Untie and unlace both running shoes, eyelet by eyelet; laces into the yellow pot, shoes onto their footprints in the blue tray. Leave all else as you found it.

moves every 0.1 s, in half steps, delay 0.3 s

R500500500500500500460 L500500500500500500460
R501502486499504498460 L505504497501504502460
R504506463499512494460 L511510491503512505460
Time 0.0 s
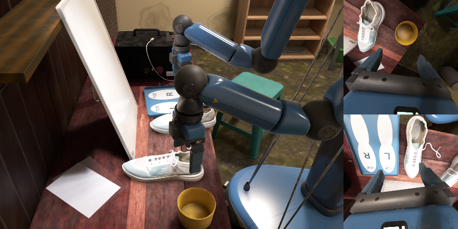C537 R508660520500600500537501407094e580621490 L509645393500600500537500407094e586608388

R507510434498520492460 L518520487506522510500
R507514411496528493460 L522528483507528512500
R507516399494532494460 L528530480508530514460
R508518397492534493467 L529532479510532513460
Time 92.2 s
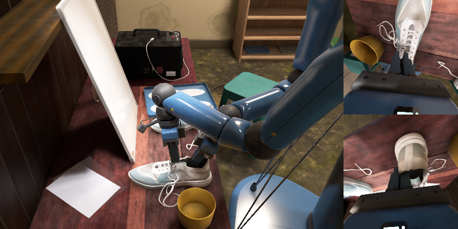C537 R519695437458590504488499401008e612633475 L505681428514597483503517598010e559627389

L502528516484498479500
L490520502484498479500
L485510498485500481500
L483504498489500488500
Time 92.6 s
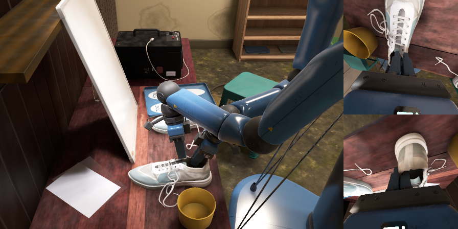C537 R519695437458590504488499401008e612633475 L509686434525594475504525597010e554624396

L479506499495500495500
L481508499
L489506499
hold
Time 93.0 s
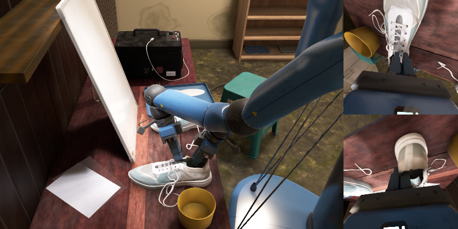C537 R519695437458590504488499401008e612633475 L505688434534588468506532594010e544617403

hold
L500504500500500500489
hold
hold
hold
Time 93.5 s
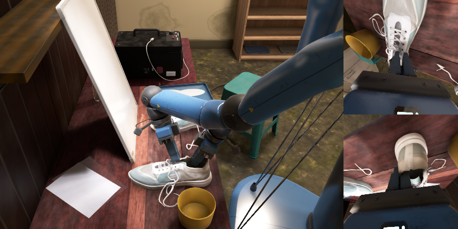C537 R519695437458590504488499401008e612633475 L504688434534588467507532594011e543615404

hold
L500504500
L500502500
L499494494503500503500
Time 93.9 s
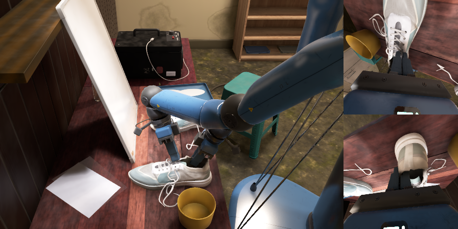C537 R519695437458590504488499401008e612633475 L503688434534588467506533594001e542615404

L496482484506500507500
L482482463509500510500
L467488444509502512500
L467494444506502509500
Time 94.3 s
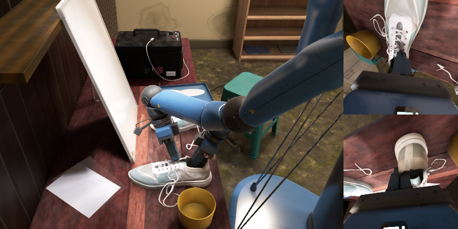C537 R519695437458590504488499401008e612633475 L503686432532590469506531595001e545618401

L473496457
L484498477499500502500
hold
L500500498
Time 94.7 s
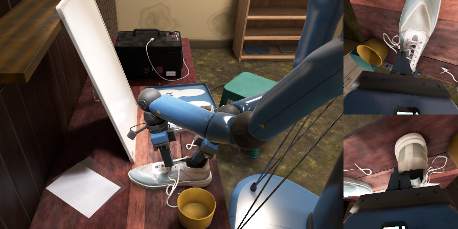C537 R519695437458590504488499401008e612633475 L497685421526593474505526596001e548622393

hold
hold
L500500500500500500519
hold
hold
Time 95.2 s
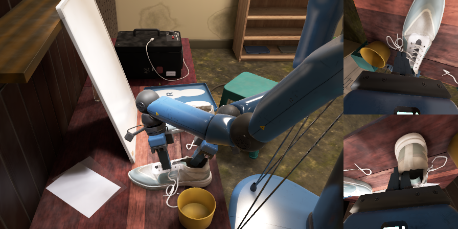C537 R519695437457590504488499401008e612633475 L496684420525593473504526596000e548622393

hold
hold
hold
L500498500500500502500
L500492500504502507500
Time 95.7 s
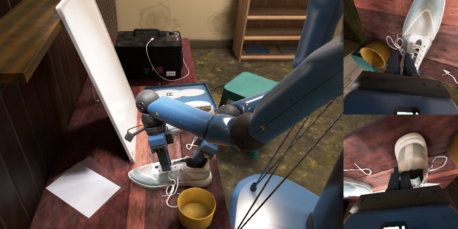C537 R519695437457590504488499401008e612633475 L496684420525593473504527596019e548622393

L500484500510502514500
L501472498513502519500
L509468504513502519500
L525478525511502512500
L539492542507500504500
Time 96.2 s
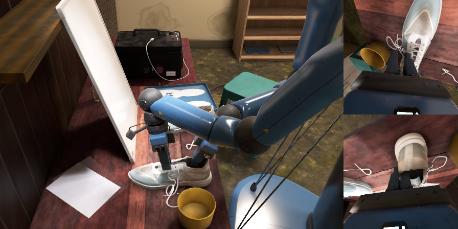C537 R519695437457590504488499401008e612633475 L496682420518596478503522598019e554626389

L548506552503498497500
L546512550500498494500
L535510539500498494500
L523506525501498496500
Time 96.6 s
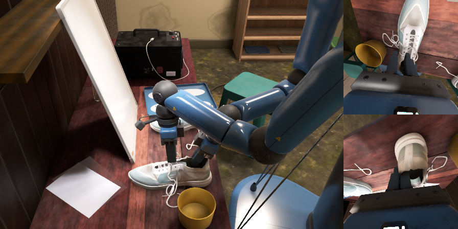C537 R519695437458590504488499401008e612633475 L504678428510598485503515599019e560628388

L511504512
hold
hold
L498512500494500493491
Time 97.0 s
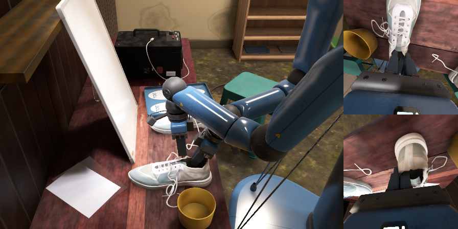C537 R519695437458590504488499401008e612633475 L510680434514598485502515599019e561628390

L496524501488500486500
L494530500485500483500
L492528500482500480500
L487518499482500480500
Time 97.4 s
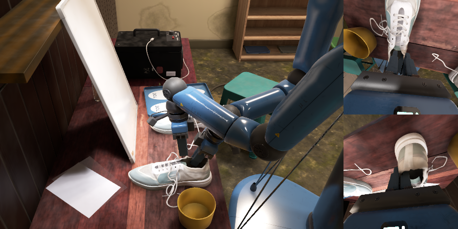C537 R519695437458590504488499401008e612633475 L510682434517597482502517598019e558626392

L483508498485500483500
L479506497491500490500
L477508498
L484508500
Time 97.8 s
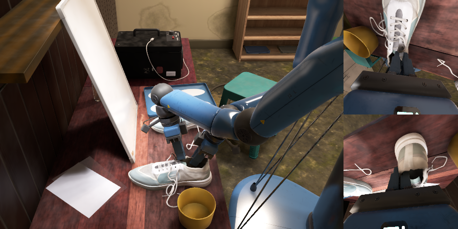C537 R519695437457590504488499401008e612633475 L507687434531590470506529595010e547619401

L494508500
hold
hold
L500504500500500500489
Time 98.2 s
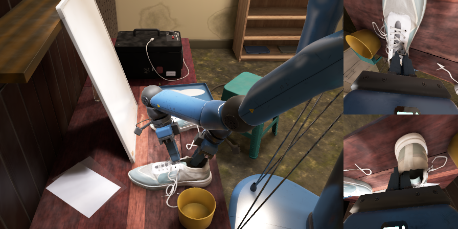C537 R519695437457590504488499401008e612633475 L503688434534588468507532595011e543616403

hold
hold
hold
hold
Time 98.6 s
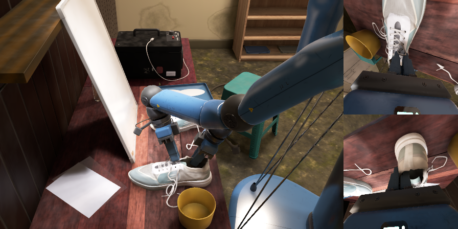C537 R519695437457590504488499401008e612633475 L503688434534588468507532594011e543615404

hold
hold
L501494498503500503500
L502484491506500507500
L499480488514500513500
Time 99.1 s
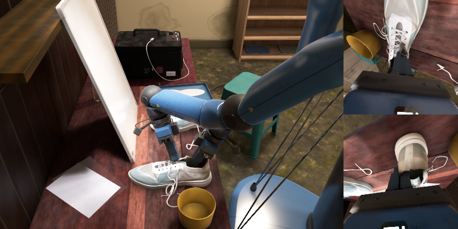C537 R519695437458590504488499401008e612633475 L503688434534588467507533594001e542615404

L497478486520500522500
L494470477521500526500
L490460468519500526500
L485450458517500527500
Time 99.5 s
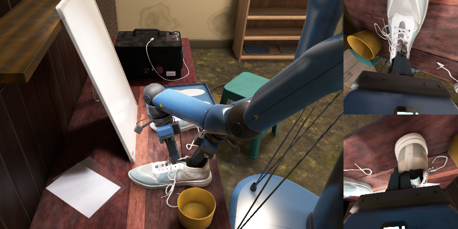C537 R519695437458590504488499401008e612633475 L503684432527593474504526597001e551623396

L483450451517498525500
L484476444511498510500
L484510444500496494500
L485536456494496483500
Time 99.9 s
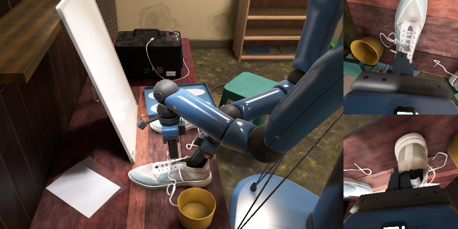C537 R519695437457590504488499401008e612633475 L501675424507599489500511599001e563629384

L490550469492498475500
L495542479492498477500
L497526488494498485500
L499512494
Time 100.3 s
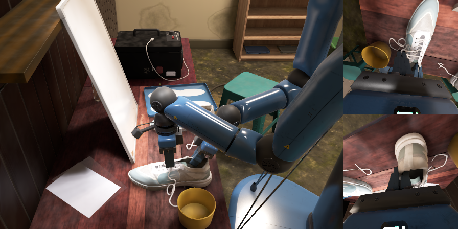C537 R519695437457590504488499401008e612633475 L498679413513599490498511599001e559629382

hold
L500500500500500500500
L500500500
hold
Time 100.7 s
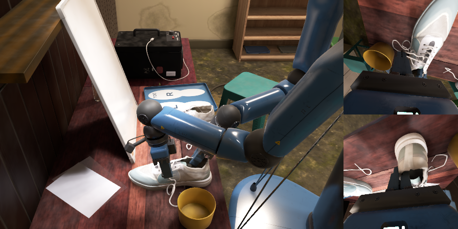C537 R519695437457590504488499401008e612633475 L497684411523596487499514599001e555627383

L500502500500500500518
hold
hold
hold
hold
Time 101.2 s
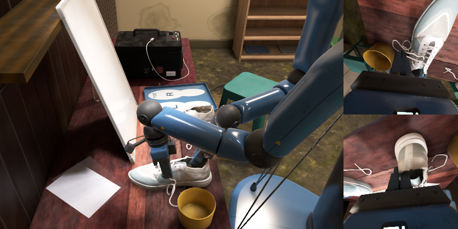C537 R519695437457590504488499401008e612633475 L497684411523596487498514599001e555627383

hold
hold
hold
L502496500501500504500
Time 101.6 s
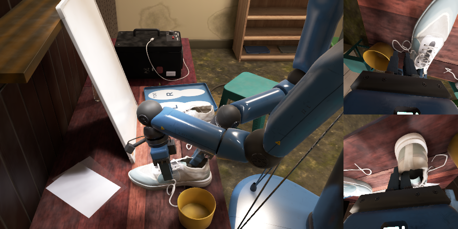C537 R519695437457590504488499401008e612633475 L497684411523596487498514599019e555627383

L506486499504500509500
L515476502506502515500
L524466514507504519500
L530474536504504516500
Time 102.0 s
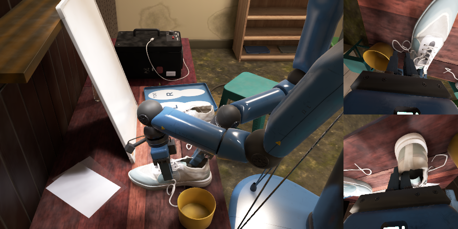C537 R519695437457590504488499401008e612633475 L498683411521597487498513599019e558628382

L530492563499502504500
L528506578495502497500
L526508578495502495500
L524506564497502495500
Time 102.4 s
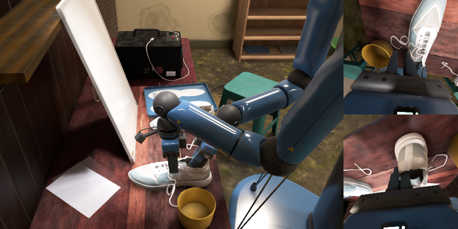C537 R519695437457590504488499401008e612633475 L503677416509599491499510600019e565630381

L518504547499502494500
L509504529
L503502512
L500500502500500500500
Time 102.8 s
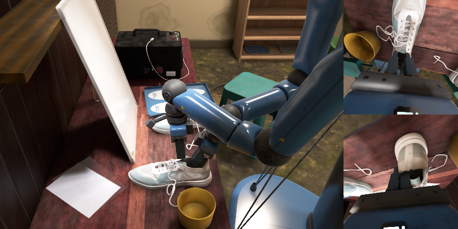C537 R519695437457590504488499401008e612633475 L509679432512598487501513599019e562628388

hold
hold
L498512499494500493491
L498526499488500486500
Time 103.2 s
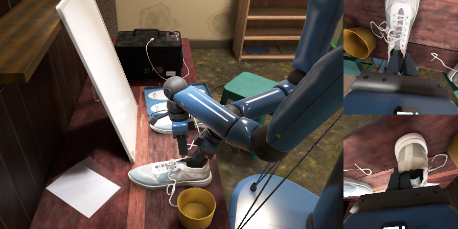C537 R519695437457590504488499401008e612633475 L510679434513598486502514599019e561628389

L494532500483500482500
L492530500480500478500
L488520501482498480500
L484510500485498483500
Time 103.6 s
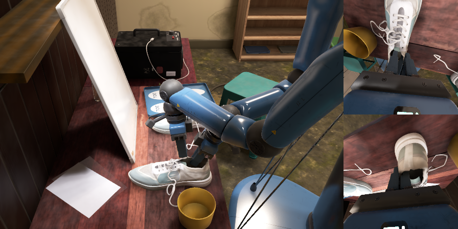C537 R519695437457590504488499401008e612633475 L509684434522595478503521598010e556625394

L479506499491500490500
L477506498
L485506500
L494506500500500500500
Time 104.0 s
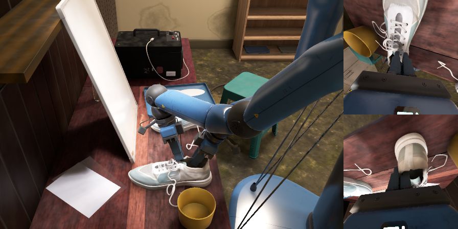C537 R519695437457590504488499401008e612633475 L505688434534588468506532595010e545617402

L498504500
hold
hold
L500502500500500500490
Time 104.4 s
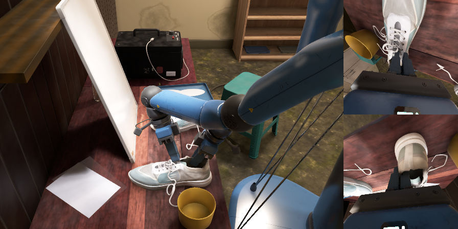C537 R519695437457590504488499401008e612633475 L503688434534588468506532595010e543615404

hold
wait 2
L502500500
L502490500503500503500
L502478500506500509500
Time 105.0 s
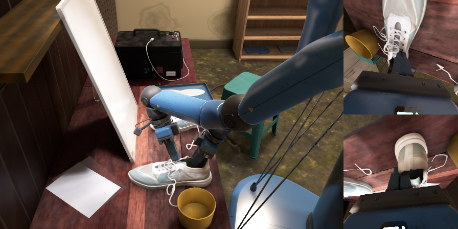C537 R519695437457590504488499401008e612633475 L503688434534588468506532595001e543615404

L502472501515500517500
L501470504522500521500
L499462504526498522500
L496450507530496519500
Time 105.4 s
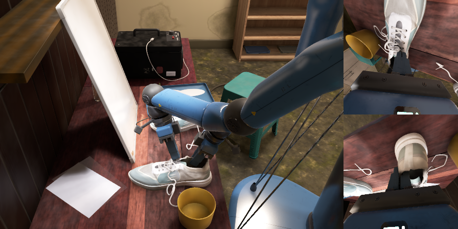C537 R519695437458590504488499401008e612633475 L504684434528592473504527596000e548621399

L495440512531496517500
L493434514533494514500
L493428514534494512500
L491422515534494512500
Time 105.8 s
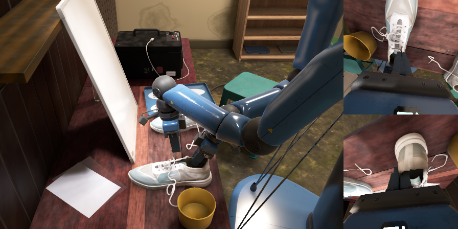C537 R519695437458590504488499401008e612633475 L503675435514599492500508600000e558627390

L490418517535494510500
L489422523533496506500
L483464546522500498500
L478516569510502489500
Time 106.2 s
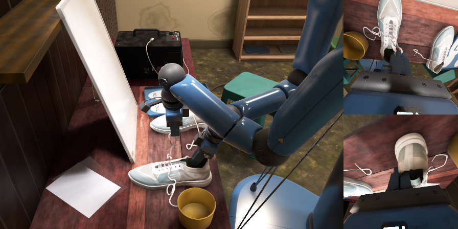C537 R519695437458590504488499401008e612633475 L502658438503598519496481598000e561629384

L477550580509502494500
L479568580511500501500
L482580568512498505500
L486590557514496507500
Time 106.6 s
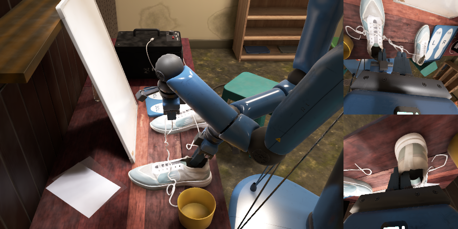C537 R519695437458590504488499401008e612633475 L498654450506594533495467594000e556626389

L488598542514496507500
L493604529512498505500
L495604520510498506500
L496600516508498506500
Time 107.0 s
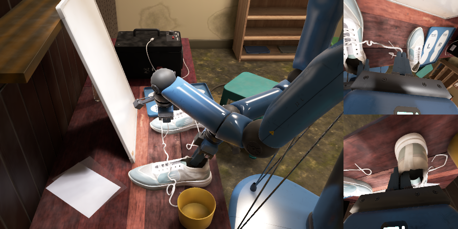C537 R519695437458590504488499401008e612633475 L494675465502590543494457590000e556626391

L497580511507498504500
L498556507505500503500
L498530500
L500510500
